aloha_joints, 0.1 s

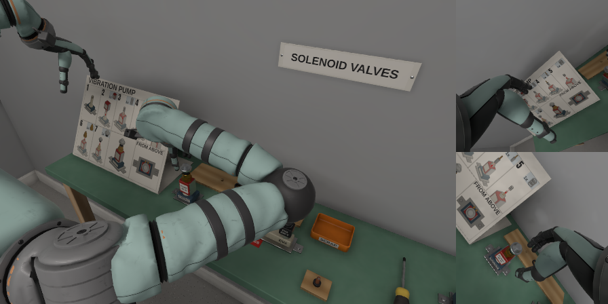R joints 83 54 -54 131 99 -116 117, 434 -79 178, 0 1 -100, 98 20 1, 44, tips 13 11 105, 20 69 106, 6 67 105. L joints 150 78 -91 128 141 -109 124, 361 154 369, 0 0 -100, -98 -19 0, 81, tips 13 10 103, 18 -89 104, 3 -90 105. Torso joints 232. Base. Camera -1 -476 617, 70 41 -58, 51 -86 1
[2.614, 1.361, -1.585, 2.235, 2.461, -1.907, 2.161, 1.00, 0.013, 0.010, 0.103, 0.018, -0.089, 0.104, 0.003, -0.090, 0.105, 1.445, 0.940, -0.942, 2.290, 1.725, -2.024, 2.038, 0.55, 0.013, 0.011, 0.105, 0.020, 0.069, 0.106, 0.006, 0.067, 0.105, 0.232, 0.000, 0.000, 0.000]

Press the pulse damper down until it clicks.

[2.608, 1.361, -1.586, 2.236, 2.456, -1.903, 2.160, 1.00, 0.013, 0.010, 0.103, 0.018, -0.089, 0.104, 0.003, -0.090, 0.105, 1.495, 1.023, -0.910, 2.359, 1.841, -2.033, 2.072, 0.54, 0.013, 0.011, 0.105, 0.020, 0.068, 0.106, 0.006, 0.068, 0.105, 0.233, 0.000, 0.000, 0.000]
